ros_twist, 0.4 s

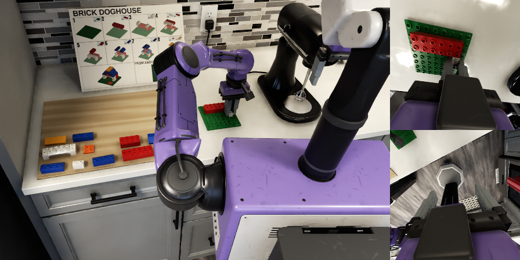R 361 -149 326, 0 0 -100, 0 -100 0, 94. L 578 54 26, 0 0 -100, 22 -98 0, 14. Base. Camera -325 270 795, 72 -7 -69, -4 -100 7

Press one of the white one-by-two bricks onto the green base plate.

right_twist: {linear: {x: 0.000, y: 0.000, z: 0.000}, angular: {x: 0.00, y: 0.00, z: 0.00}}
right_gripper: {position: 0.094}
left_twist: {linear: {x: 0.000, y: -0.002, z: 0.016}, angular: {x: 0.00, y: -0.01, z: 0.00}}
left_gripper: {position: 0.029}
cmd_vel: {linear: {x: 0.000, y: 0.000}, angular: {z: 0.000}}
